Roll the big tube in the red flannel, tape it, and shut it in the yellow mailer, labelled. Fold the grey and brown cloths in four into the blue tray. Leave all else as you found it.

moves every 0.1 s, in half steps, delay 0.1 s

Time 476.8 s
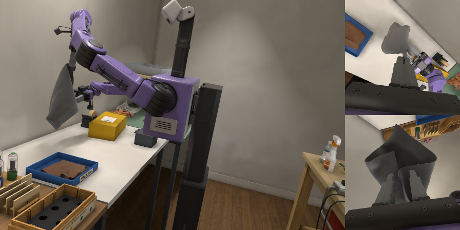C513 R381586586466524409594500465031e475567674 L383541579485598512476485596002e426520502

R500500500500500500494
R500500500500500500496
R500500500500500500494
R500500500500500500494
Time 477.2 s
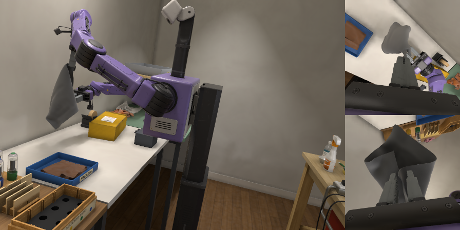C513 R381586586466524409594500465021e475567674 L383541579485598512476485596002e426520502

R502500499500500500494
R502500499500500500494
R502500499500500500496
hold
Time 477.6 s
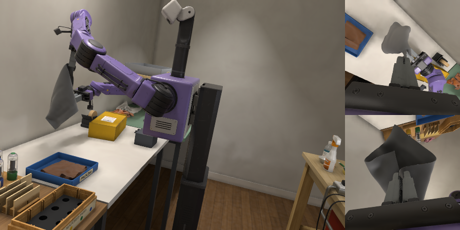C513 R381586586466524409594500465008e475567674 L383541579485598512476485596002e426520502

R500500500500500500497
hold
hold
hold
hold
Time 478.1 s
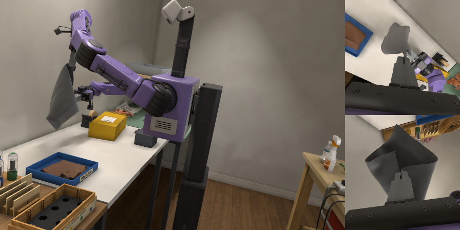C513 R381586586466524409594500465001e475567674 L383541579485598512476485596002e426520502

R500498500500500500504
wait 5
R502500499502498499500 L501500498500492500500
R502498499 L503500497501484498500
R502496499506496500500 L507500494503472495500
R502494499509496502500 L510500491505464494500
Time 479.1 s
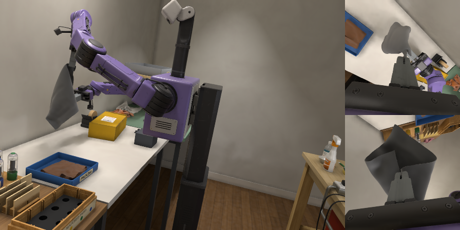C513 R381586586467525409594500466001e475567674 L384541578485598511471485595002e426519502

R502494499511494503500e493490498 L511500488504458493500
R501492502511494503500 L513502488506454492500
R501494502513492500500 L513502486504452493500
R501492504513492500500 L513502488504452493500
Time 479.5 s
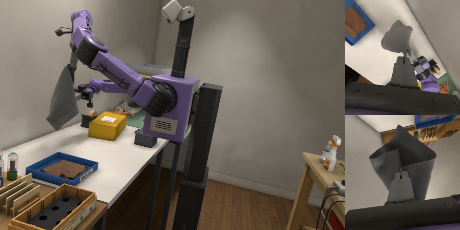C513 R382585586469529409595503469001e474565673 L385542577486598511451484586002e427517500

R501492502513492502500 L513502488504452493500e506488486
R502492501515492502500 L513502488504452493500
R501492502515492502500 L513504486504452493500
R501492502515492502500 L513504486504452493500
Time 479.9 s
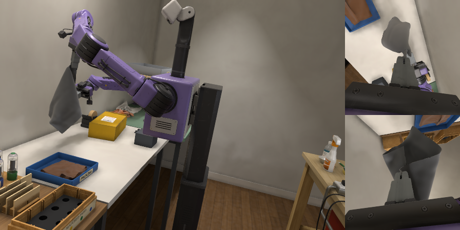C513 R382584587473535410596505473001e472563673 L387542575487599510430484570002e428515498

R501492504515490502500 L513504486504452493500
R501492504517490501500 L514504485504452493500
R501492504518490503500 L514504485505452494500
R501492504518490503500 L514506485505452494500e507488481
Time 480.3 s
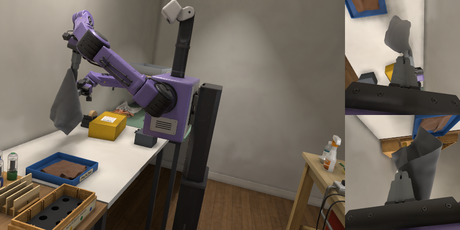C513 R382583587477543412597508479001e470559672 L389543573488599509414486549002e429512495

R501492502518490503500 L513506486505452494500
R501492502517490501500 L513506486504454493500
R499492504517490501500 L513506486502452493500
R499492504518488503500 L514506485502452493500
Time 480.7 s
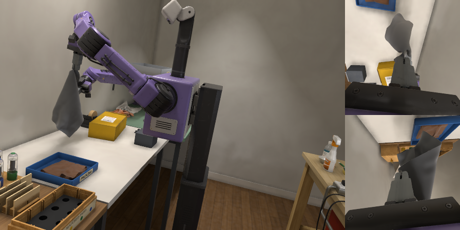C513 R382582588481550416598511485001e468556671 L391544571489599508404488526002e431510492

R499492504518488503500 L514508485502452493500
R501492504520488503500 L514508485503452495500
R501492504520490503500 L514510485503452495500e510488485
R501492502520490503500 L513510486503452495500
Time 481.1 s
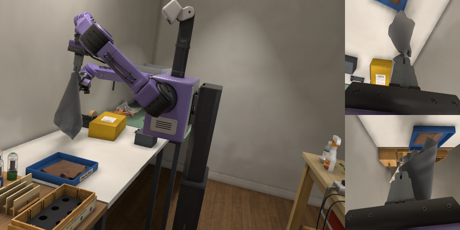C513 R382581589485558420599514492001e466553669 L393545568491599507400491500002e433507490

R501492502520490503500 L514510485502452493500
R499492504520488503500 L514510485502452493500
R499492504520488503500 L514510485503452495500
R501492504520488503500e485486484 L513512486503452495500
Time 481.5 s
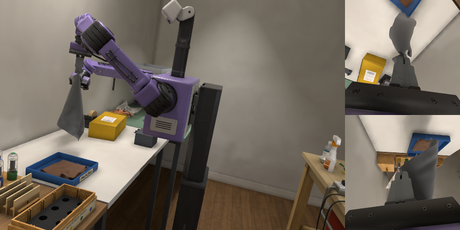C513 R382579589489565425599516499001e464549667 L395547566492599506403494475002e435505488

R501492502520488503500 L513512488503452495500e513488486
R501492502520488503500 L514512485503452495500e511490488
R501494502520488503500 L515514487503452495500
R499494504521488502500 L514514485503452495500
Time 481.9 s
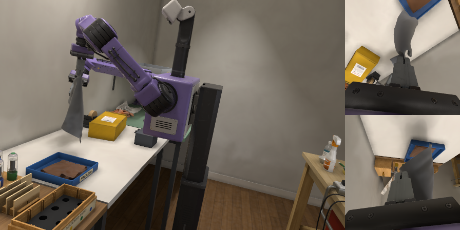C513 R382578590492573432598517507001e461547664 L397549564493600505413496451002e437503486

R501494502521488502500 L513514488501452496500
R501492504521488502500 L513514486501452496500
R501492502521488502500 L513516488501452496500
R501492504521488502500 L515516487501452496500e514488490
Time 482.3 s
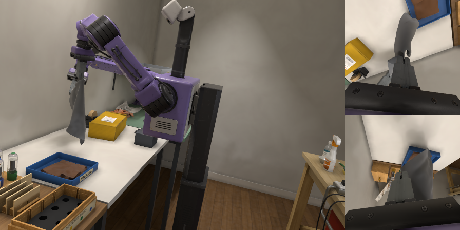C513 R382577590496580440597516515001e459543661 L399551562494600505428499431002e439500484

R501494502522486504500 L515518487501452496500
R501492502522486504500 L513518486501452496500
R501492502522486504500 L513518486501452496500
R501492502521488502500 L513518486501452496500
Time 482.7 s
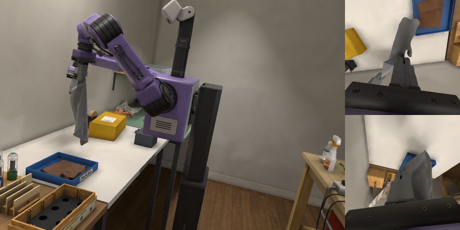C513 R382576590498586449596516524001e457540658 L401554560495600504448501415002e441498483

R501492502521488502500 L513520488501452496500
R501492502521488502500 L513520488501452496500e513490496
R501492502522488504500 L513522488501452496500
R501492502522486504500 L513522488501452496500
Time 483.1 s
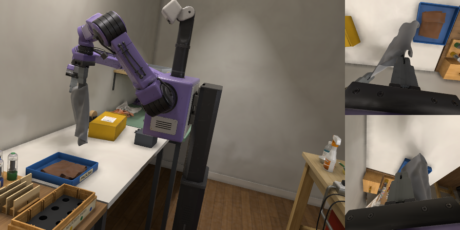C513 R382575591500591459594514531001e455536654 L403557558496600503471502404002e444496483

R502494499524486503500 L513522488499452496500
R502492499524486503500 L514522490499452498500
R502492501524486503500 L512524490499452498500
R502492501522486504500 L512524490499450498500e513488502
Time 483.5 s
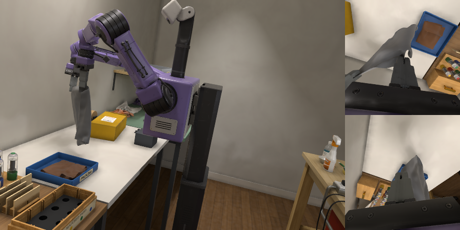C513 R382574591501596472591511541001e453532649 L406561556497600502500502400002e447494483

R502490501522486504500 L511524488499450496500
R502492499523486501500 L512524490499450496500
R502492499523486501500 L512524490499452496500
R503490497523486501500 L512526490499452498500
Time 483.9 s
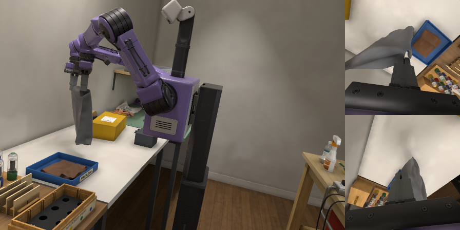C513 R382573591501598482588508548001e453530646 L407564555499600501523501403002e449492483

R503490497524486503500 L510526491499452498500
R505490496522488504500 L510526491499454498500e513490509
R504490499520488504500 L508522493499460498500e509494508
R504492499515490502500 L507518496499468498500
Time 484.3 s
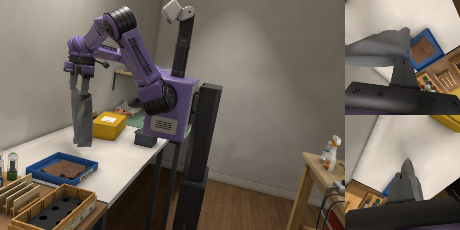C513 R383571591500600495584502555001e452526640 L409569554500600501549501413002e452490485

R502494499511494501500 L503512497500478500500
hold
L502502499
hold
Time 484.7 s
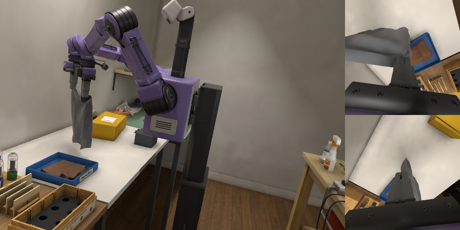C513 R383570590500600500582500557001e451525639 L409570553500600501557500418002e452490486

hold
hold
hold
hold
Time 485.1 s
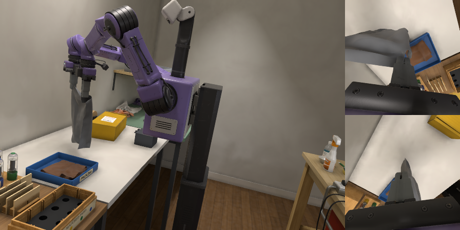C513 R383570590500600500582500557001e451525639 L409570553500600501557501418002e453489485

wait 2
R500500500502500501500 L500496500497500503500
L500494500496500507500
R500500500506500505500 L500490500492500515500
R501498502508500506500 L502488499489500520500
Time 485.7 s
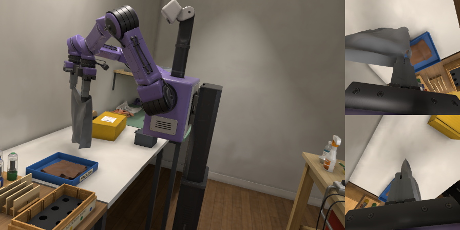C513 R383570590500600501582500557001e451525638 L409570553498600499557501418002e453489486

R501498502508500506500 L502484499488500524500
R501496502511500507500 L502482499489500526500
R500496500510498505500 L501482498489502526500e530484510
R500498500511498507500 L501482498487502527500e520490503
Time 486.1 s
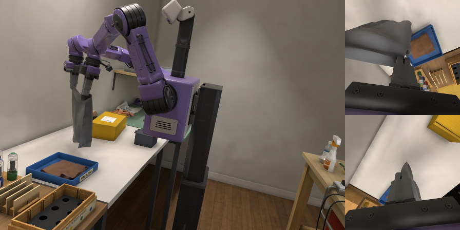C513 R383570591496600505582500557001e452524638 L409567553485599494557503418002e458486489

R500498500511500507500 L501482498487502527500e510496499
R498500501509500508500 L501482498487500527500e506498498
R500498500508500506500 L502484499490500522500e504498499
L502486499493500519500e502498499
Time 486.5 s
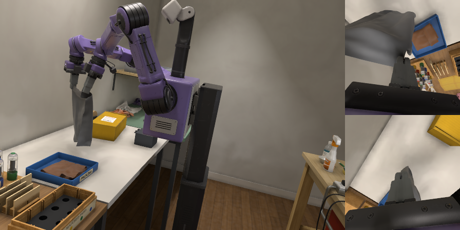C513 R383570591493599510582500557001e452522638 L409565553472595487555505417002e461484489

R501498502505500503500 L502492499495500512500e502498499
hold
hold
L500500500
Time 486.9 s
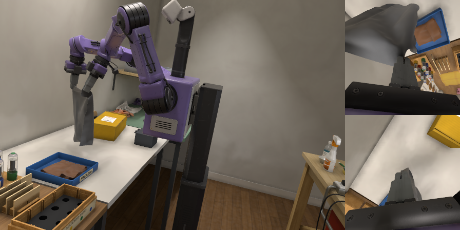C513 R383570591491599513582500557001e452522638 L410563553465593485555507417002e461484489

hold
hold
hold
hold
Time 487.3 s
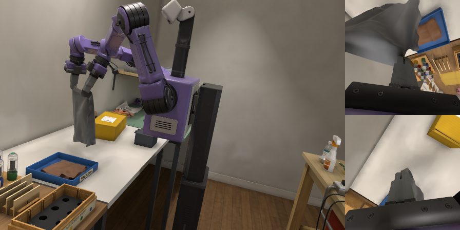C513 R383570591491599513582500557001e452522637 L410563553465592485555507417002e461484489

hold
hold
hold
hold
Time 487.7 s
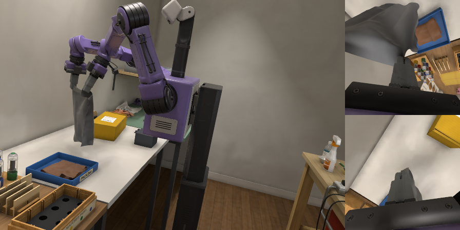C513 R383570591491599513582500557001e452522637 L410563553465593485555507417002e461484489

hold
hold
hold
hold
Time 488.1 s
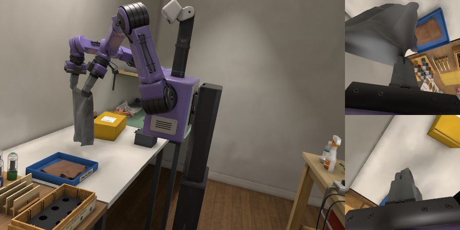C513 R383570591491599513582500557001e452522637 L410563553465593485555507417002e461484489

hold
hold
hold
hold
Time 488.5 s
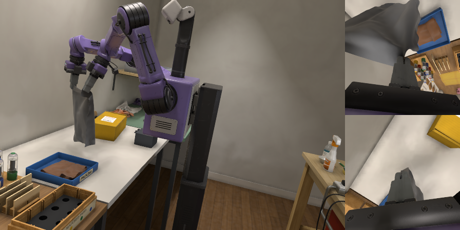C513 R383570591491599513582500557001e452522637 L410563553465593485555507417002e461484489

hold
hold
hold
hold
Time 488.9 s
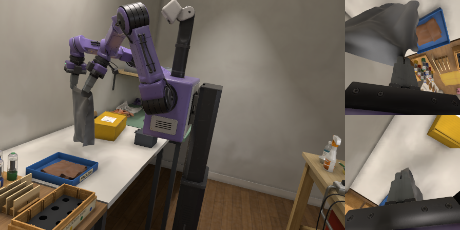C513 R383570591491599513582500557001e452522637 L410563553465593485555507417002e461484489

hold
hold
hold
hold
L500506500498500501500
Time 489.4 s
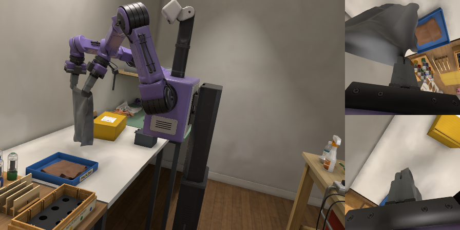C513 R383570591491599513582500557001e452522637 L410563553465593485555507417002e461484489

R499498498499500498500 L500514500497500503500e488506503
R499498498498500499500 L500526500495500506500e479510506
R501498498 L501536502494500508500e478510511
R501498498498500499500 L499542502493500511500e485506521
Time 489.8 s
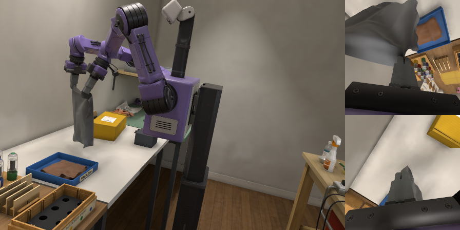C513 R383570591492599512582500557001e452522637 L410566553464592483555506417002e460485490

R503498497497500497500 L499542502493500511500
L499536502495500510500
L501530502496500507500
R501500498498500499500 L501520502497500505500
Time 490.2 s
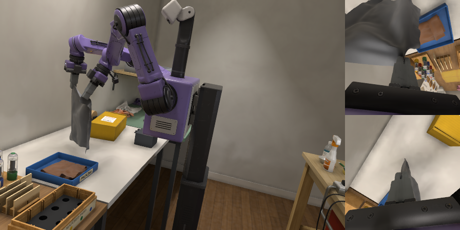C513 R383569590493599511582500557001e452522637 L409572553459589480554506416002e458486493

hold
hold
hold
hold
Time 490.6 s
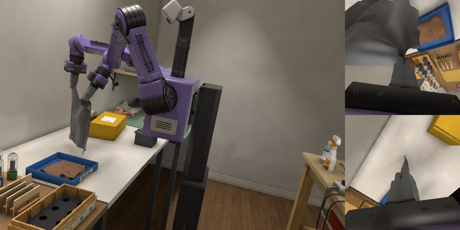C513 R383569590493599510582500557001e452522637 L409574553458588479554506416002e458486496

hold
hold
hold
hold
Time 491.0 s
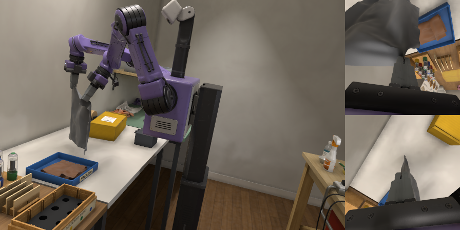C513 R383569590493599510582500557001e452522637 L409574554458588479554506416002e458486496

hold
Le487506491
R500498500 Le474514483
R500500500 Le462522476
R502508501 L502508501
R506518505e500514515 L507516504
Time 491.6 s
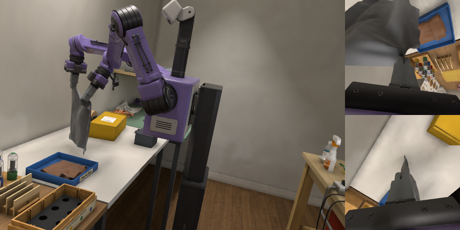C513 R383569590493599510582500557001e452522637 L409574554458588479554506416002e455487494

R511534509 L515530508
R519548515 L523540514
R529552521 L533544521503500497500
R539548526 L541542527505500494500
